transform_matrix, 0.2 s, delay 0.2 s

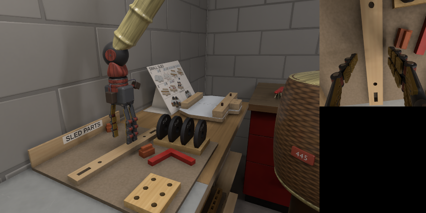R 608 -361 82, 0 0 -100, -56 83 0, 70. Base. Camera 707 321 390, -32 -90 -29, -94 34 -3
matrix: -0.830 -0.557 0.001 0.608 -0.557 0.830 0.002 -0.361 -0.001 0.001 -1.000 0.082; gripper: 0.070
base: 0.000 0.000 0.000

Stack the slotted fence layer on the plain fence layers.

matrix: -0.826 -0.564 -0.004 0.607 -0.564 0.826 -0.005 -0.358 0.006 -0.002 -1.000 0.050
